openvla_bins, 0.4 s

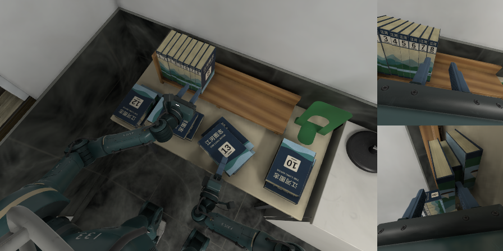R 135 147 863, 42 -81 40, 3 46 89, 62. L 14 -133 827, 49 -73 48, 87 44 -23, 39. Base. Camera 1695, -7 -38 -92

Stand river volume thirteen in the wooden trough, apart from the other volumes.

129 127 129 128 127 126 51 128 128 128 128 128 128 90 128 128 128
